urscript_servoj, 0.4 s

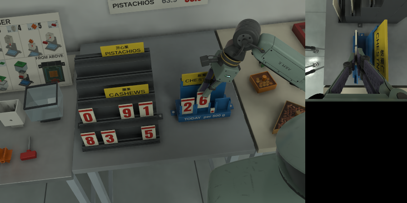R joints 60 87 -63 114 -69 95 -29, 649 48 142, 2 39 -92, 100 -4 0, 4. Torso joints 594. Base. Camera -4 275 945, 62 -4 -78, -14 -99 -5
servoj([1.0440, 1.5205, -1.1075, 1.9964, -1.2117, 1.6641, -0.5030])
rq_move(247)
set_torso([0.594])
set_base([0.000, 0.000, 0.0000])

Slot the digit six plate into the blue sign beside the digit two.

servoj([1.0600, 1.4821, -1.1521, 2.0257, -1.2570, 1.6387, -0.5140])
rq_move(255)
